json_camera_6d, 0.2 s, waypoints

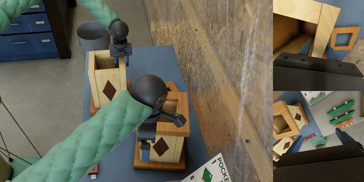R 33 145 771, 2 68 73, -12 73 -68, 110. L -77 -141 1364, 1 68 73, 99 -9 6, 48. Camera 1175, -2 -68 -73
{"right": {"position": [0.033, 0.145, 0.771], "rotation": [0.992, 0.079, -0.095, -0.122, 0.726, -0.676], "gripper": 0.110}, "left": {"position": [-0.077, -0.141, 1.364], "rotation": [-0.105, -0.724, 0.682, 0.994, -0.087, 0.061], "gripper": 0.048}}

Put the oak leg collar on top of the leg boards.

{"right": {"position": [0.032, 0.145, 0.771], "rotation": [0.992, 0.078, -0.095, -0.122, 0.727, -0.676], "gripper": 0.110}, "left": {"position": [-0.071, -0.180, 1.323], "rotation": [-0.097, -0.726, 0.681, 0.995, -0.079, 0.057], "gripper": 0.048}}
